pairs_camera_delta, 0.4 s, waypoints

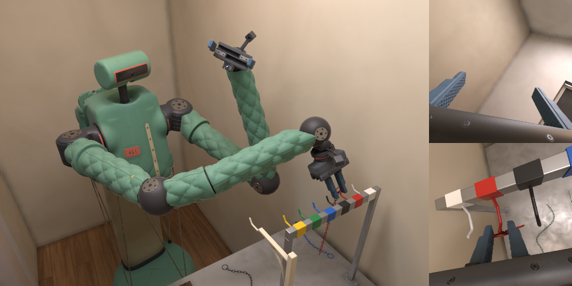R 382 150 954, 42 88 22, -84 47 -27, 24. L 45 -252 872, -14 16 -98, -90 -44 6, 110. Camera 1028, -4 -86 -50

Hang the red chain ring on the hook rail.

R: position x=+9 y=+20 z=-7 rotation rx=-0.1 ry=+0.1 rz=-0.1 grip=-7 | L: position x=+0 y=+0 z=+0 rotation rx=+0.0 ry=+0.1 rz=-0.1
